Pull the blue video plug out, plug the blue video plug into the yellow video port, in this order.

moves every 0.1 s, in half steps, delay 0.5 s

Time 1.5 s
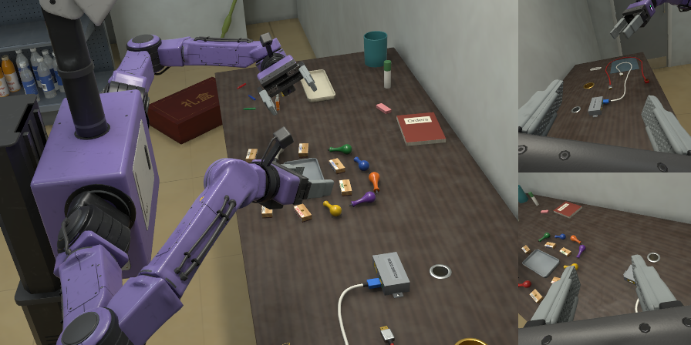C533 R513682519566550556564503423059e432666417 L505679604522507403410540483094e413677682

R532622497486538526496
R529618498486538526500
R528610497486538526500
R526592497486536525500
R521572497488530521500
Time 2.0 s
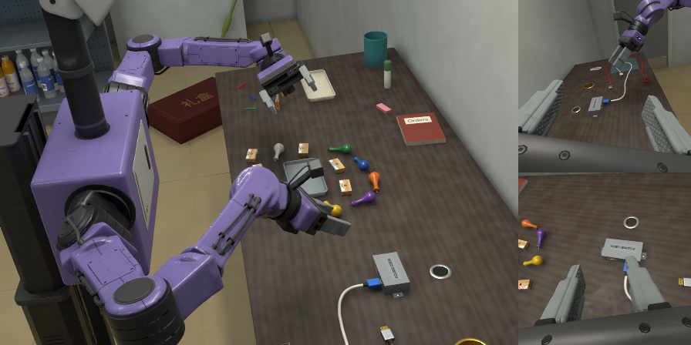C533 R522710519566569531538505407046e449660425 L505679604522507403410540483094e413677682

R514548498492520516500
hold
hold
hold
hold
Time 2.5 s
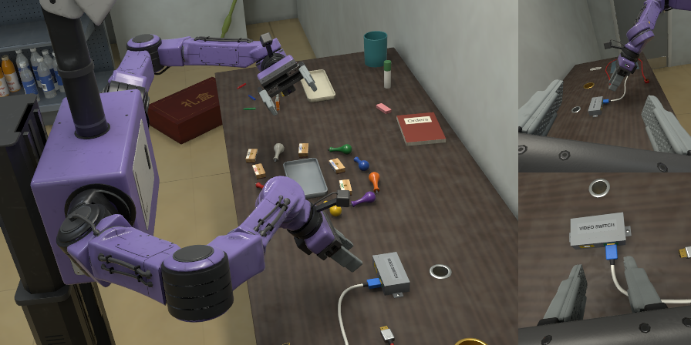C533 R527728518558581510515501401046e465659438 L505679604522507403410540483094e413677682

R504502500
R515518500
R527536499
R534550498498502499500
R536554499499502497492
R530548501
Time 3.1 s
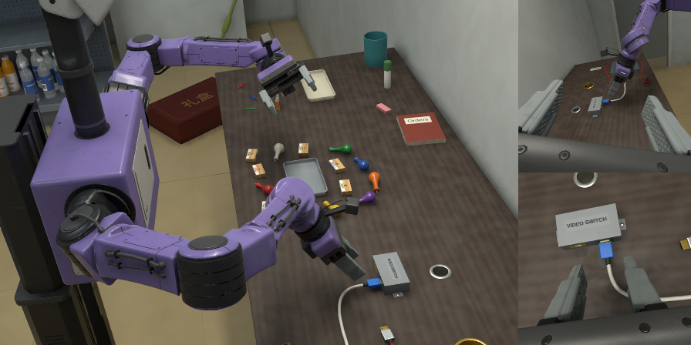C533 R528732518555583506510500401046e468659441 L505679604522507403410540483094e413677682

R523538502501500498490
R515526500
R509516500
hold
hold
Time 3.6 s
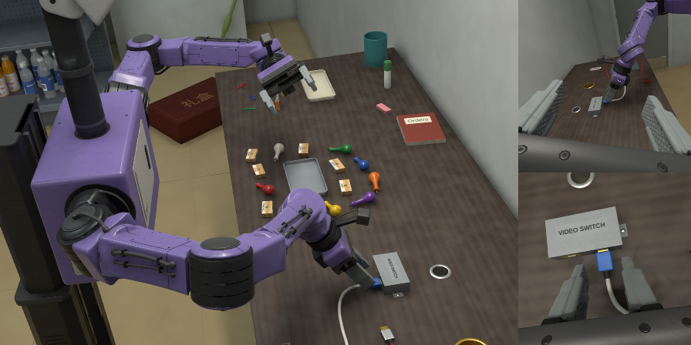C533 R534741518555583505509500400038e472664444 L505679604522507403410540483094e413677682

hold
R500500500500500500469
hold
hold
hold
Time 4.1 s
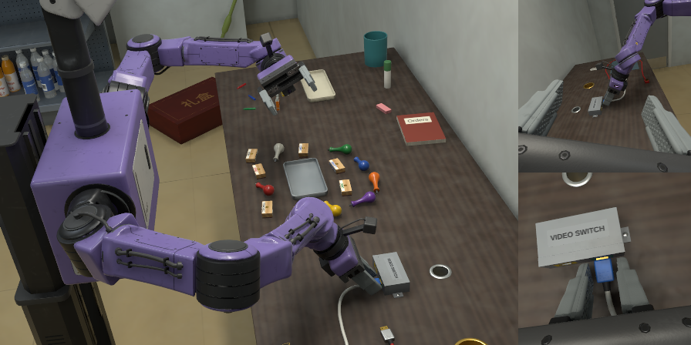C533 R536744518556583505510500400031e473666446 L505679604522507403410540483094e413677682

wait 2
R496500500
R489500499
R483500499
R475500497
R468500498
R466500502
R473500512
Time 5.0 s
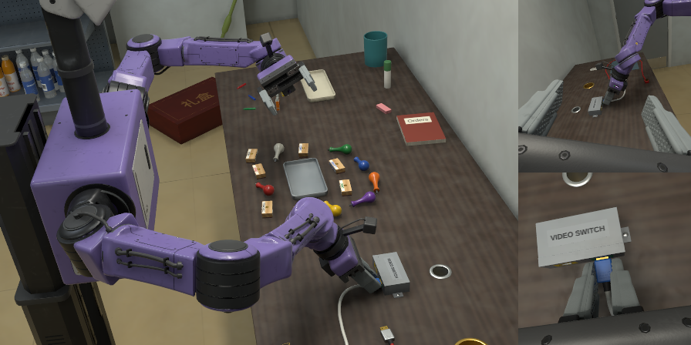C533 R536744518556583505510500400019e473666445 L505679604522507403410540483094e413677682

R487500523
R495502540
R498500547
R502498547
R504498539
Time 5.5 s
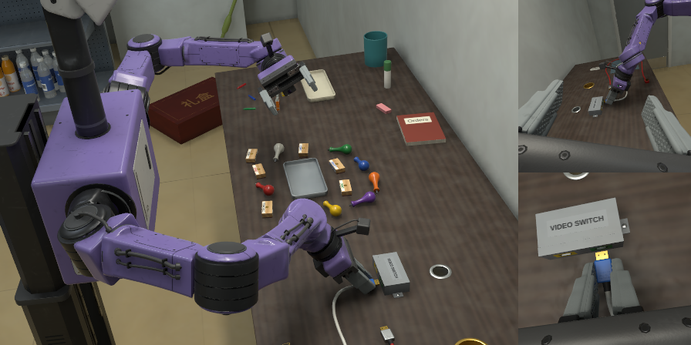C533 R532744518556583505510500400019e472665444 L505679604522507403410540483094e413677682

R507500528
R506500516
hold
hold
hold
